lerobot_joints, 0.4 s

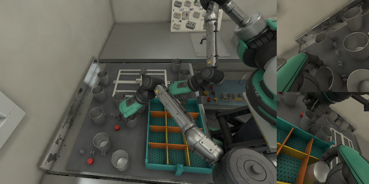R joints 143 17 -121 124 79 -73 120, 438 -19 80, 1 -3 -100, 96 -26 2, 48, tips 15 12 125, 24 75 126, 6 75 126, -10 43 56, -22 42 51. L joints 104 24 -92 85 56 -81 79, 639 57 74, 0 0 -100, -96 -27 0, 54, tips 15 -11 125, 23 -81 126, 6 -81 125, -10 -40 66, -22 -40 59. Torso joints 177. Base. Camera 533 398 624, 11 -66 -74, -99 -9 -7
{"right_j1.pos": 142.6, "right_j2.pos": 16.7, "right_j3.pos": -121.4, "right_j4.pos": 124.4, "right_j5.pos": 78.7, "right_j6.pos": -73.2, "right_j7.pos": 120.1, "right_grip.pos": 50, "right_thumb_x.pos": 15.4, "right_thumb_y.pos": 12.3, "right_thumb_z.pos": 124.9, "right_index_x.pos": 23.8, "right_index_y.pos": 75.0, "right_index_z.pos": 125.8, "right_middle_x.pos": 5.8, "right_middle_y.pos": 74.9, "right_middle_z.pos": 126.3, "right_ring_x.pos": -10.5, "right_ring_y.pos": 43.1, "right_ring_z.pos": 56.2, "right_little_x.pos": -22.0, "right_little_y.pos": 41.5, "right_little_z.pos": 51.1, "left_j1.pos": 103.9, "left_j2.pos": 24.5, "left_j3.pos": -92.0, "left_j4.pos": 85.2, "left_j5.pos": 55.6, "left_j6.pos": -80.8, "left_j7.pos": 79.4, "left_grip.pos": 56, "left_thumb_x.pos": 15.1, "left_thumb_y.pos": -11.4, "left_thumb_z.pos": 124.6, "left_index_x.pos": 23.5, "left_index_y.pos": -80.6, "left_index_z.pos": 125.5, "left_middle_x.pos": 5.9, "left_middle_y.pos": -80.5, "left_middle_z.pos": 125.3, "left_ring_x.pos": -9.8, "left_ring_y.pos": -40.5, "left_ring_z.pos": 66.1, "left_little_x.pos": -21.7, "left_little_y.pos": -39.6, "left_little_z.pos": 59.4, "t1.pos": 177.0, "forward.pos": 0.0, "left.pos": 0.0, "turn_left.pos": 0.0}

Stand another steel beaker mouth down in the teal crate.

{"right_j1.pos": 143.1, "right_j2.pos": 17.2, "right_j3.pos": -120.8, "right_j4.pos": 124.5, "right_j5.pos": 79.6, "right_j6.pos": -73.6, "right_j7.pos": 119.4, "right_grip.pos": 68, "right_thumb_x.pos": 15.3, "right_thumb_y.pos": 3.2, "right_thumb_z.pos": 123.9, "right_index_x.pos": 23.8, "right_index_y.pos": 87.7, "right_index_z.pos": 124.8, "right_middle_x.pos": 5.8, "right_middle_y.pos": 87.8, "right_middle_z.pos": 125.4, "right_ring_x.pos": -10.5, "right_ring_y.pos": 41.6, "right_ring_z.pos": 59.2, "right_little_x.pos": -21.5, "right_little_y.pos": 40.0, "right_little_z.pos": 54.1, "left_j1.pos": 104.6, "left_j2.pos": 24.5, "left_j3.pos": -91.3, "left_j4.pos": 85.4, "left_j5.pos": 56.2, "left_j6.pos": -81.7, "left_j7.pos": 78.9, "left_grip.pos": 38, "left_thumb_x.pos": 16.4, "left_thumb_y.pos": -28.2, "left_thumb_z.pos": 121.8, "left_index_x.pos": 22.9, "left_index_y.pos": -73.4, "left_index_z.pos": 124.4, "left_middle_x.pos": 6.0, "left_middle_y.pos": -73.4, "left_middle_z.pos": 123.6, "left_ring_x.pos": -9.8, "left_ring_y.pos": -40.5, "left_ring_z.pos": 63.6, "left_little_x.pos": -20.7, "left_little_y.pos": -39.6, "left_little_z.pos": 57.4, "t1.pos": 177.0, "forward.pos": 0.1, "left.pos": 0.0, "turn_left.pos": 0.0}
